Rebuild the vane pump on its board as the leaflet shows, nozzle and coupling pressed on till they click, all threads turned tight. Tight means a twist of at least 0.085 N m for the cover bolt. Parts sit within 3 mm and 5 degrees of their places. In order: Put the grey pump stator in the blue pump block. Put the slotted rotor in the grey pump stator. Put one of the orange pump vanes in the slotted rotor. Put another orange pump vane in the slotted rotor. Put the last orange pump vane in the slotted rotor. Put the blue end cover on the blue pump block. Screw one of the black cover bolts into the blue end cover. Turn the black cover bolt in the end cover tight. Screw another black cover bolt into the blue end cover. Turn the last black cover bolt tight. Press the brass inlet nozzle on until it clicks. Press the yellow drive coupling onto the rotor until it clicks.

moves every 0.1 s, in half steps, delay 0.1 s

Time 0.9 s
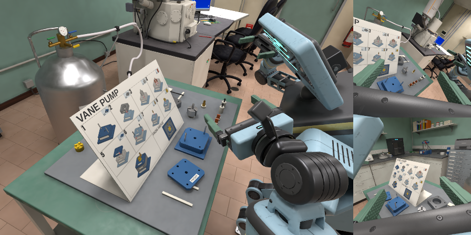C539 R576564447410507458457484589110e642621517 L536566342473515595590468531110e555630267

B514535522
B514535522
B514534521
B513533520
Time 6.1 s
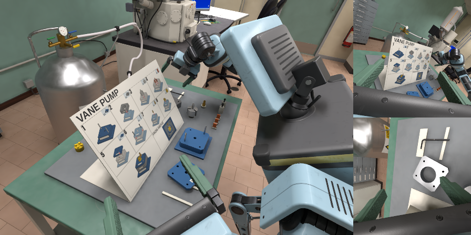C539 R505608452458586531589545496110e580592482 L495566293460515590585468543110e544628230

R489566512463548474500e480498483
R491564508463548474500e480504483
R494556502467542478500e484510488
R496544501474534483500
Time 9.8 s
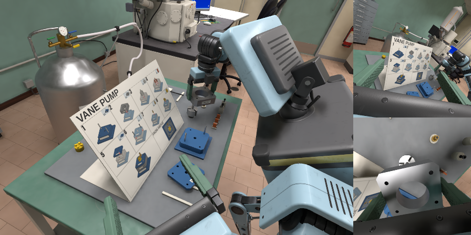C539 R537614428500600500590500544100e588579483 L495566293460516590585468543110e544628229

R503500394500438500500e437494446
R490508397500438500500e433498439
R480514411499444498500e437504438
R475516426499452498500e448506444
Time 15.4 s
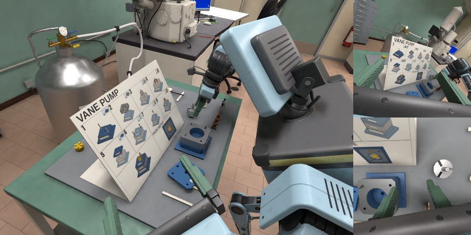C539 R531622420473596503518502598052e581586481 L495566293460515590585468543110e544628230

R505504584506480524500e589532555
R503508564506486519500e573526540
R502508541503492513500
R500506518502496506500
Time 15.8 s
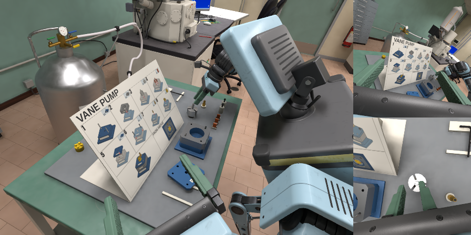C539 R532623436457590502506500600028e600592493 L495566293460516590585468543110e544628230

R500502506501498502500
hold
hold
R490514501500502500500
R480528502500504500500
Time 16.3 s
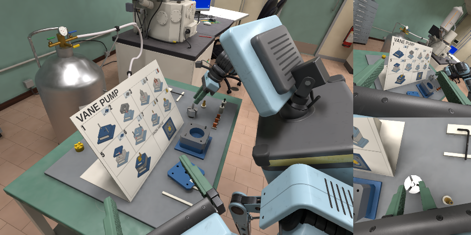C539 R532623438456590502504500600028e603594495 L495566293460515590585468543110e544628230

R484538500
R496536501
R501526502
R500514500
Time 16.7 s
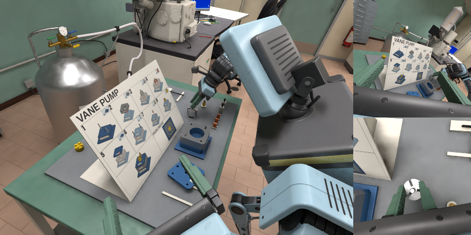C539 R529631438456590503506500600028e602597495 L495566293460516590585468543110e544628230

R500508500
hold
R500500500
R500498500500500500472
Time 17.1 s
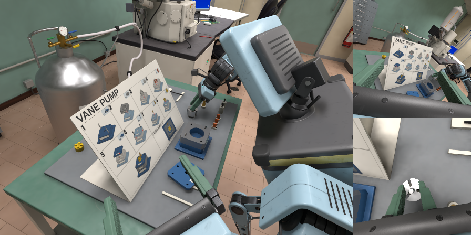C539 R530633438456590503506500600028e602599495 L495566293460516590585468543110e544628230

hold
hold
R500500500
R500496500
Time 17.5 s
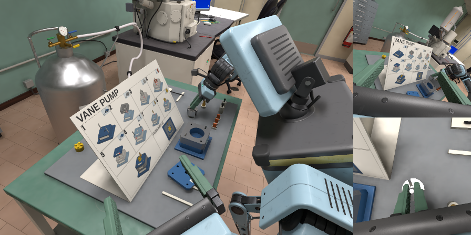C539 R530633438456590503506500600009e602598495 L495566293460516590585468543110e544628229

R500480500
R499460496
R500446476
R502442453500500500500e466456479
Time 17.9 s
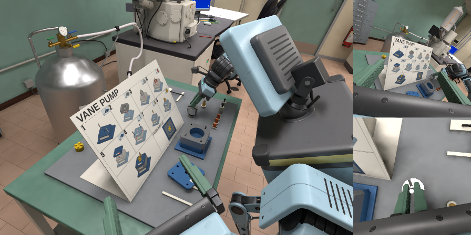C539 R529629438456590503506500600009e601597494 L495566293460516590585468543110e544628230

R500448431
R500458418
R499466411
R499472408
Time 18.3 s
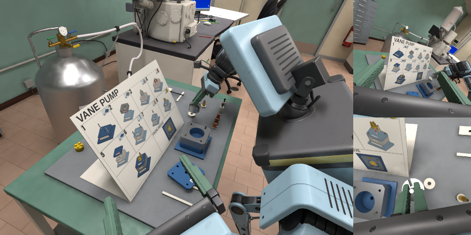C539 R529618424456590503506500600009e590588487 L495566293460516590585468543110e544628229

R500480406
R500488406
R500502418499500498500e451474442
R499514432
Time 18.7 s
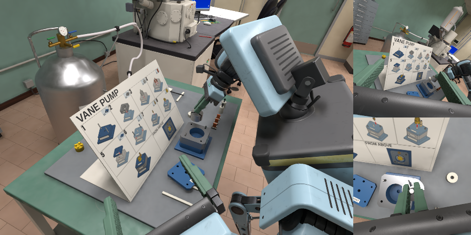C539 R529614403456590503506500600009e575580474 L495566293460516590585468543110e544628230

R500520455
R502520475
R502512490
hold
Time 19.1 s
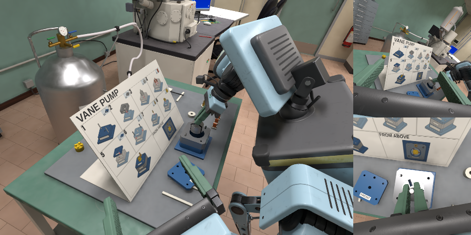C539 R529618392457590502506500600009e569579466 L495566293460516590585468543110e544628230

R500498500
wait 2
R502500499500500503500
R500504497501500504500
R500506500
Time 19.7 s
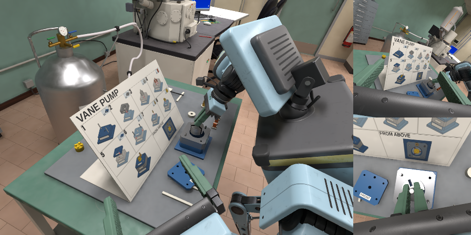C539 R529619392456590502506501600009e568579465 L495566293460516590585468543110e544628230

R500508500
R500508500
R502508499
R502510499
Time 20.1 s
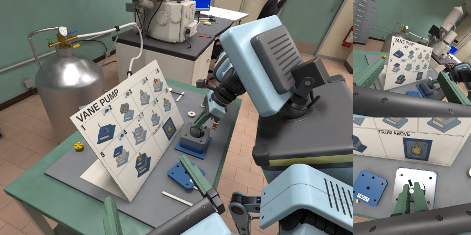C539 R529621392455589503506500600009e568580465 L495566293460516590585468543110e544628230

R500510500
R500508500
R501508502
R503510500
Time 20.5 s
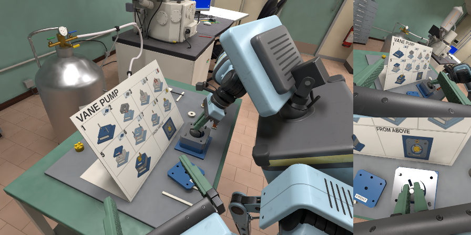C539 R529623392455589503506500600009e568582465 L495566293460516590585468543110e544628230

R500510500
R500508500
R500508500
R500510500
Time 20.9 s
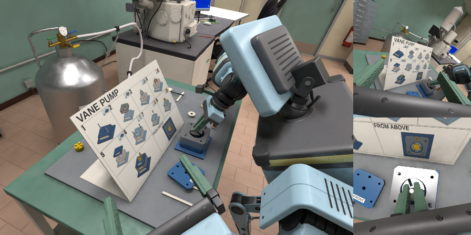C539 R529626392455589502506500600009e567583466 L495566293460516590585468543110e544628229

R500508500
R500504500
hold
hold
R500498500
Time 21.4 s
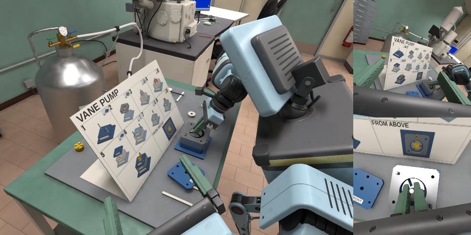C539 R529628392455589503506500600009e567584466 L495566293460516590585468543110e544628230

hold
hold
hold
R500500500500500500513
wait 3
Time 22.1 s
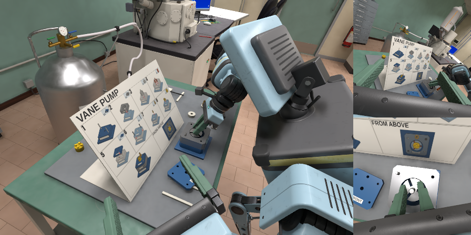C539 R529627392455589503506500600022e567584466 L495566293460515590585468543110e544628230

R500488500
R500460500
R509448511500502497500
R532468533497510487500
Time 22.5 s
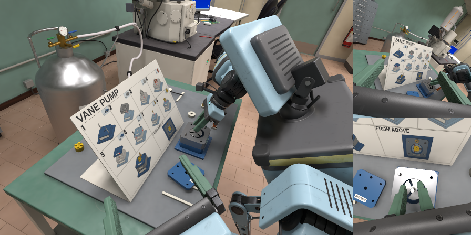C539 R529622392456590503506500600022e567582465 L495566293460515590585468543110e544628230

R549492556494518478500
R558508566495522473500
R561518569493522471497
R560528565493522471500e550522554
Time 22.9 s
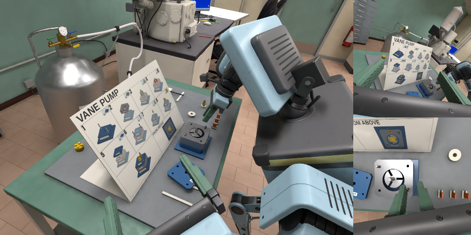C539 R540621404471596504519502598022e574582473 L495566293460515590585468543110e544628230

R556536560493522471500e547528547
R548546551493520471500e540534539
R537550539494518476500
R525544523497514481500
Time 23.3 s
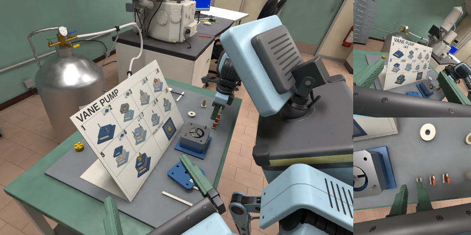C539 R551629416492600501535502594019e585588484 L495566293460515590585468543110e544628230

R512530511498508489500
R504514505500504494500
hold
R500500500500500500500
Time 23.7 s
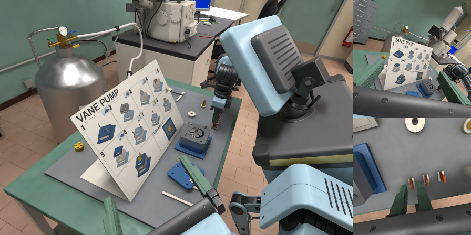C539 R554635419500600500540500591019e587593487 L495566293460515590585468543110e544628230

hold
R500506497
R503518495
R503524495
R503520497
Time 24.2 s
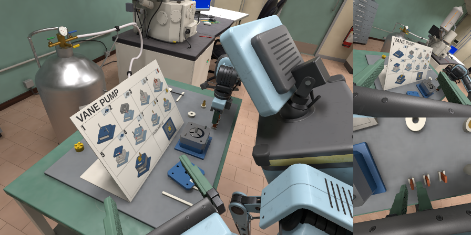C539 R554637418500600500540500591019e587594487 L495566293460516590585468543110e544628230

R502512499
R500506500
hold
hold
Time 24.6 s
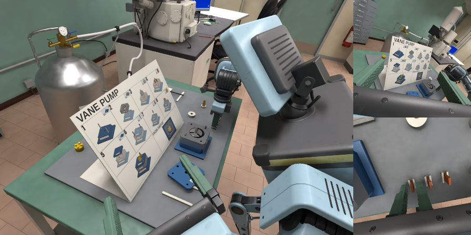C539 R555640418500600500540500592019e587596487 L495566293460516590585468543110e544628230

R500500500500500500481
hold
hold
hold
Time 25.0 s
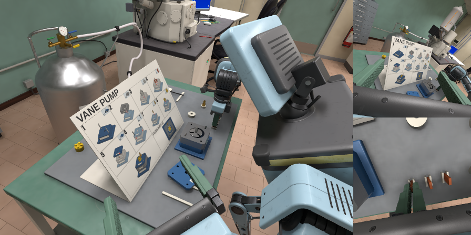C539 R555640418500600500540500592004e587596487 L495566293460516590585468543110e544628230

R500492500
R500478500
R491462502500496500500
R471450504500486500500
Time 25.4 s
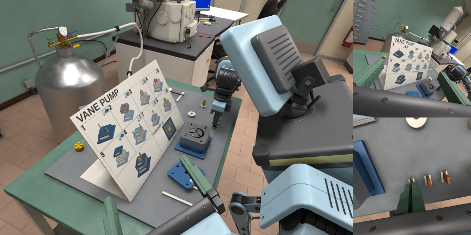C539 R555638418500600500540500592003e587595487 L495566293460516590585468543110e544628230

R449442500500478500500
R432444493500474500500e471460470
R422452484500472500500e466452461
R418460468500472500500e451464447
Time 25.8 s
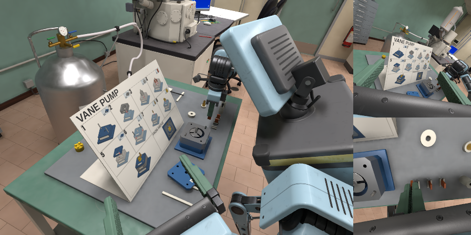C539 R545626418500600500527500596003e582588482 L495566293460516590585468543110e544628230

R425472451501472502500e442476437
R439486431501472502500e443478433
R455498422500474503500e455470433
R474508422498476501500e461478438
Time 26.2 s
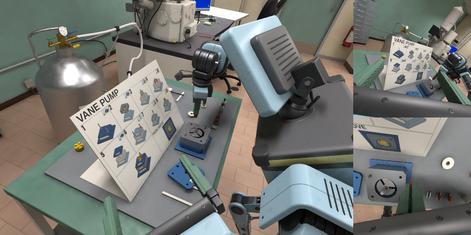C539 R529619408501600501505499600003e571582469 L495566293460516590585468543110e544628229

R492512433500480500500
R499510450500486500500
R502508469498492501500
R502504487
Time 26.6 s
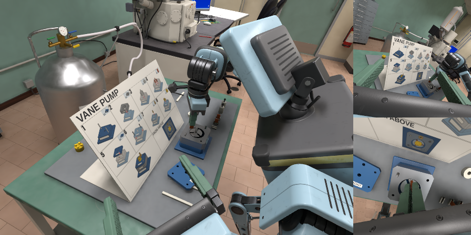C539 R525621393500600501490499599003e564579458 L495566293460516590585468543110e544628229

hold
hold
hold
hold
R500504500
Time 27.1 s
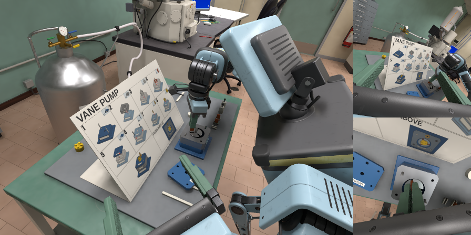C539 R525622391500600500489500599003e563579457 L495566293460516590585468543110e544628230

R500506500
R500506500499500498500
R500506500
R500508500
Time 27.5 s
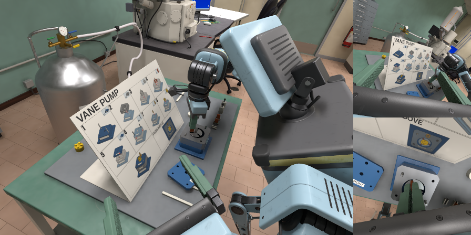C539 R525623391500600499489501599003e563580457 L495566293460515590585468543110e544628230

R500510500
R500512500
R500512500
R500512500
